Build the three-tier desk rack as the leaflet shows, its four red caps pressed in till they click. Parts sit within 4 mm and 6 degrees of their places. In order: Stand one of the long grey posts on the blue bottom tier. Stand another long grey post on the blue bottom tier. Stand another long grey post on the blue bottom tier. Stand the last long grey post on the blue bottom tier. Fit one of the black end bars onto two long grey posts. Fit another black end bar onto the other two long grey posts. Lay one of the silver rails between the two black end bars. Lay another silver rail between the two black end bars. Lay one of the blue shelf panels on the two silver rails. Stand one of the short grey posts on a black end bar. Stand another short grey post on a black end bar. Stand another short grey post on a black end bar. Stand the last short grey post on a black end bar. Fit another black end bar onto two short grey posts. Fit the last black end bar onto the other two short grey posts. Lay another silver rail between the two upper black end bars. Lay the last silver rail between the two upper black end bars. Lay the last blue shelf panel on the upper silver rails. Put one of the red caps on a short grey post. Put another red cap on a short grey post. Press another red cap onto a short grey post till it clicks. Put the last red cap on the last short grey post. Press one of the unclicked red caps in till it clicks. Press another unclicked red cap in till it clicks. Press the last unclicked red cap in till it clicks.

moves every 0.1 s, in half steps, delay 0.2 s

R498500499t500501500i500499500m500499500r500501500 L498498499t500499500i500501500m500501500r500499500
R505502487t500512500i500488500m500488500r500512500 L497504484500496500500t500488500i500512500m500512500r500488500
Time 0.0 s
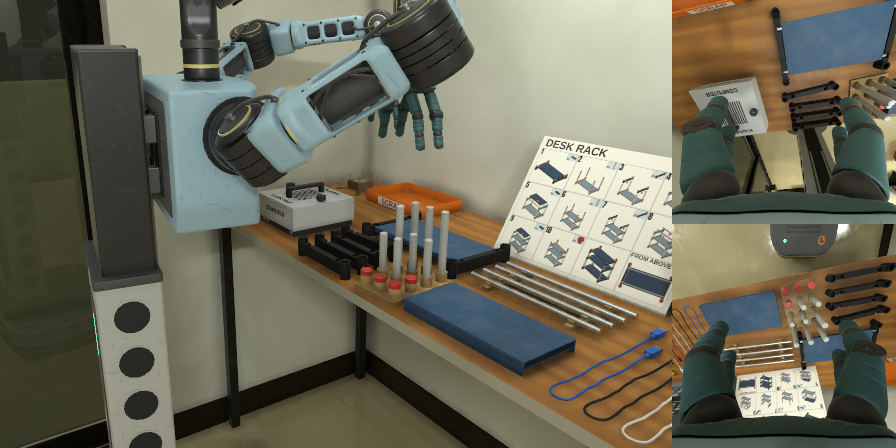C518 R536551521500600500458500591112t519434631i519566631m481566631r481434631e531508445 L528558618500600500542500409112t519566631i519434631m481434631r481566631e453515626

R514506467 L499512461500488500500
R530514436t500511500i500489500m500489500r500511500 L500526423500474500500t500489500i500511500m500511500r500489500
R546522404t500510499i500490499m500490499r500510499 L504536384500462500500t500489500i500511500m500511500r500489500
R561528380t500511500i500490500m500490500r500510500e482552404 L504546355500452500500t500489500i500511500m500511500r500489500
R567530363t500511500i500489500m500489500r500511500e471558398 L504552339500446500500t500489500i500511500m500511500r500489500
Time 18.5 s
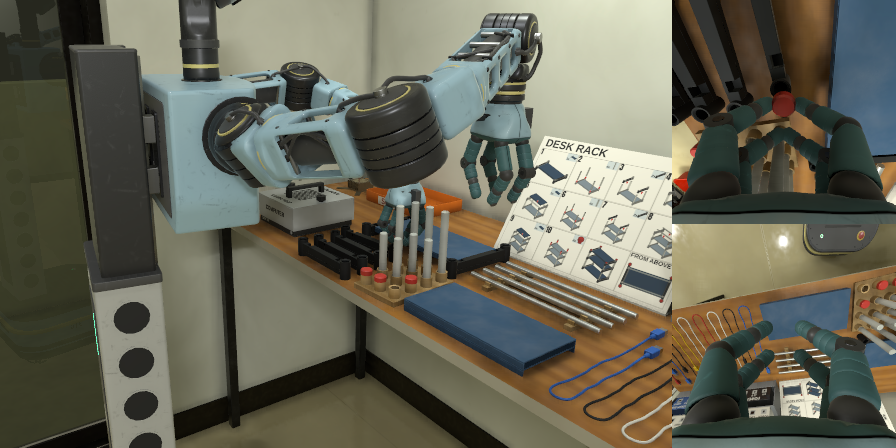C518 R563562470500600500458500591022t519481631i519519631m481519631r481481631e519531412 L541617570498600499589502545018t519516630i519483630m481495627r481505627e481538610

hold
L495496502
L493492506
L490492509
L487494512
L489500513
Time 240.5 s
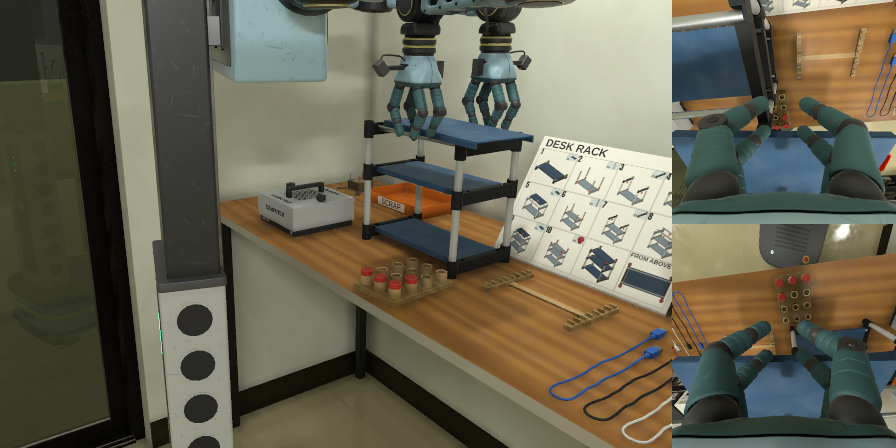C518 R539549531500600500452500588026t519479631i519521631m481522631r481479631e568485458 L579549552501600500548500412031t519523631i519476631m481477631r481523631e522485602

B504537482
L490498486 B503527487
Lr500500501 B502515493
hold
hold
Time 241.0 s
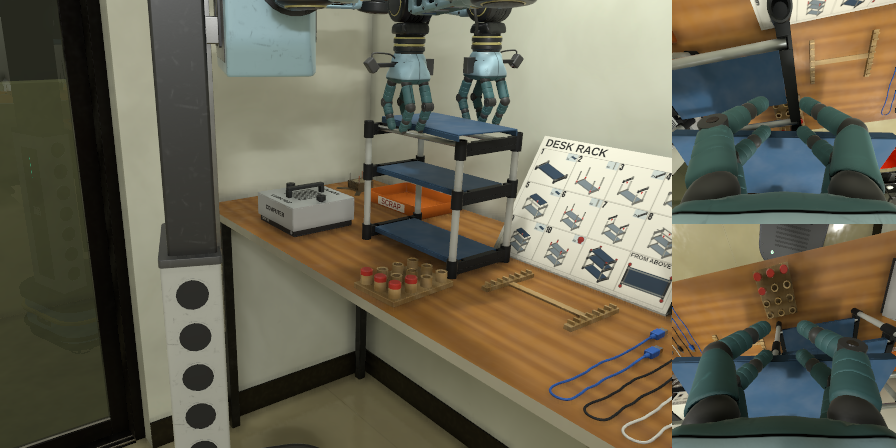C518 R537549546500600499459500591026t519479631i519521631m481522631r481479631e560485472 L578549565501600500542499409031t519523631i519476631m481477631r481523630e525485619

hold
Rr500498501
hold
Lm500499499
Rr500499500
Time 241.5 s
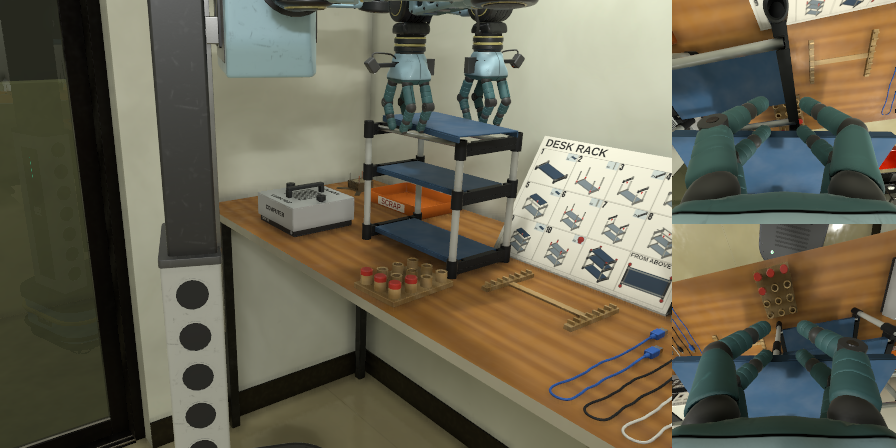C518 R537549545500600500459500591026t519479631i519521631m481522631r481478631e560485474 L578549564501600500542500409031t519523631i519476631m481477631r481523631e525485620

hold
hold
R510494519501498498500 L491496514500500500500
R513490541501496498500 L492492540499496502500m500500501
R520484573501490498500 L494488579499492502500
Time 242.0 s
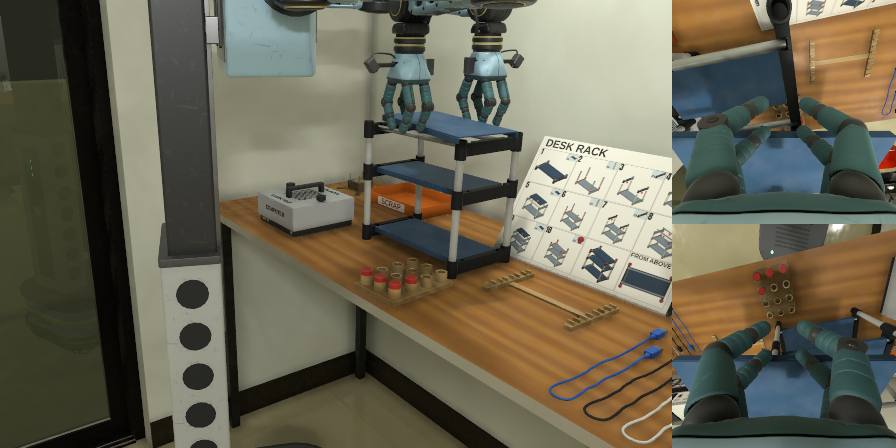C518 R537549546500600500459500591026t519479631i519521631m481521631r481478631e560485474 L578549565501600500542500409031t519523631i519476631m481477630r481523631e525485620

R524482603501486498500 L497486614499486502500
R527488623501484498500 L498492638499484502500
R530500633501482498500 L499504649499482502500r500500499
R528514627501484498500 L497520642499484502500
R527526612503484499500m500500499 L497532625499484502500
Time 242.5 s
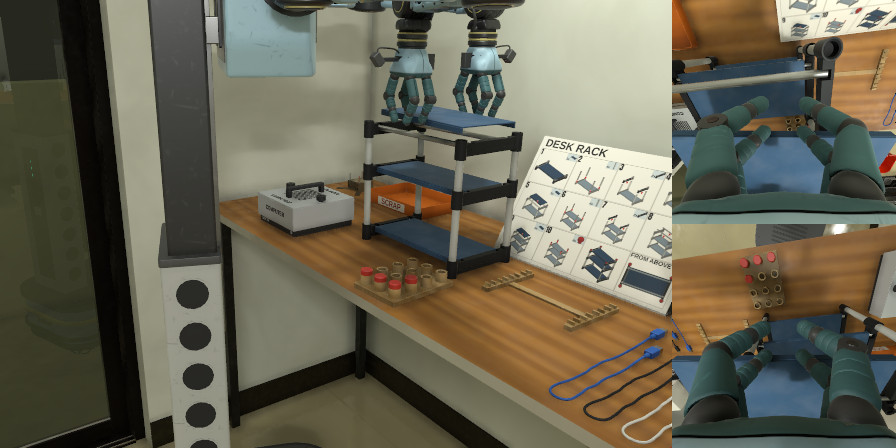C518 R540547562499600499451500587026t519479631i519521631m481521631r481478631e559486486 L580547583501600500548499413031t519523631i519476631m481477631r481523631e520484629

R523528589503488497500e468514580 L495532596499488502500
R519524564e473510561 L494528568
R514514537m500501500r500500499 L493518538501496503500
R512506519503498497500
hold
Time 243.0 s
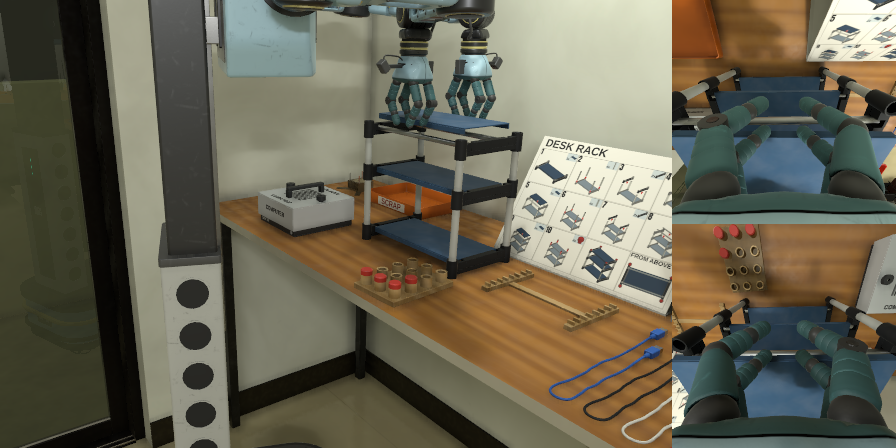C518 R543552581499600498444501583026t519479631i519521631m481521631r481478631e553489505 L581553606501600499556499417031t519523631i519476631m481477631r481523631e512487639

Lr500500501
hold
hold
R508498503r500499501 L490502492
R506504502503500499500 L490506492499500502500
